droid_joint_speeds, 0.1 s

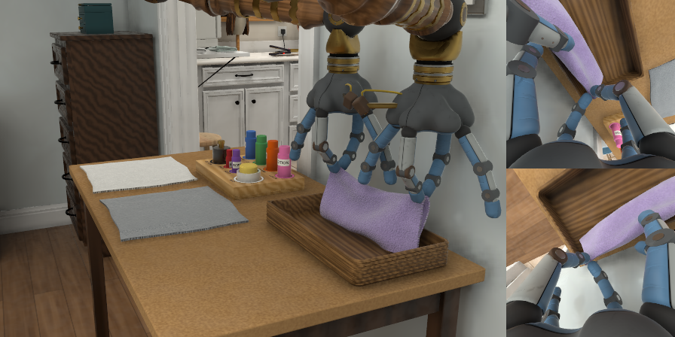R joints 41 62 -88 71 62 -83 12, 781 -289 119, 0 0 -100, 94 33 0, 1, tips 0 -15 176, 116 0 177, -1 6 173, -116 0 176. L joints 4 62 -82 59 62 -82 74, 752 -81 117, 0 0 -100, -94 -33 0, 2, tips 0 13 175, 116 0 177, 1 -9 174, -116 0 177. Torso joints 507. Base. Camera 162 -975 408, 40 88 -27, 91 -41 0

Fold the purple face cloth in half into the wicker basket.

[0.02, -0.01, -0.01, 0.00, -0.01, 0.01, -0.01, 1.00, 0.000, 0.000, 0.000, 0.000, 0.000, 0.000, 0.000, 0.000, 0.000, 0.000, 0.000, 0.000, 0.02, -0.01, -0.01, 0.04, -0.02, -0.01, 0.02, 1.00, 0.000, 0.000, 0.000, 0.000, 0.000, 0.000, 0.000, 0.000, 0.000, 0.000, 0.000, 0.000, 0.000, 0.000, 0.000, 0.00]
